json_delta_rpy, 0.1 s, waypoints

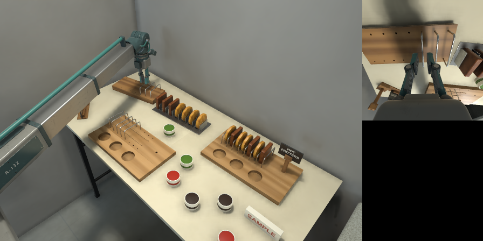R 955 327 874, 0 0 -100, 24 -97 0, 19. Base. Camera 224 -673 1636, 54 54 -65, 70 -71 0

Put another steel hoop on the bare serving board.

{"arm": {"position": {"x": -0.2, "y": -0.4, "z": -12.6}}, "base": {"forward": 0.2, "left": 0.1, "turn_left": 0.0}}
